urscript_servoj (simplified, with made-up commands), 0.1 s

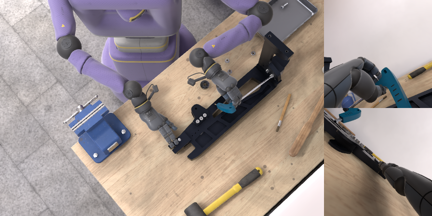R joints 92 -8 -93 55 -141 33 -126, 671 169 -13, 33 25 -91, 73 54 41, 26, tips 51 88 63, 26 130 84, 7 130 84. L joints 80 62 -73 120 -5 -102 98, 593 422 107, 59 46 -66, -37 -58 -73, 11, tips 17 -25 105, 26 -51 106, 7 -51 106. Torso joints 240. Camera 1175 323 1672, -33 -9 -94, -4 100 -8
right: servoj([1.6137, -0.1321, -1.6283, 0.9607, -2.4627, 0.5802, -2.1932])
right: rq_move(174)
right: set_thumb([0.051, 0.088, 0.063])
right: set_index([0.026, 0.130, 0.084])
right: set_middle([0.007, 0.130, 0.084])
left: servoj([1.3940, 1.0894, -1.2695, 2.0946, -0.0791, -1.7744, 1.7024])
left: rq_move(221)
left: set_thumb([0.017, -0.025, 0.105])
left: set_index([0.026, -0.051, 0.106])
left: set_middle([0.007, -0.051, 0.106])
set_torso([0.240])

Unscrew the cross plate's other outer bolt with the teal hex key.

right: servoj([1.6149, -0.1489, -1.6483, 0.9241, -2.3738, 0.6000, -2.2521])
right: rq_move(220)
right: set_thumb([0.051, 0.089, 0.063])
right: set_index([0.021, 0.117, 0.098])
right: set_middle([0.001, 0.117, 0.097])
left: servoj([1.3753, 1.0651, -1.3029, 2.0802, -0.2063, -1.8083, 1.7247])
left: rq_move(255)
left: set_thumb([0.021, -0.062, 0.086])
left: set_index([0.026, -0.027, 0.091])
left: set_middle([0.007, -0.036, 0.098])
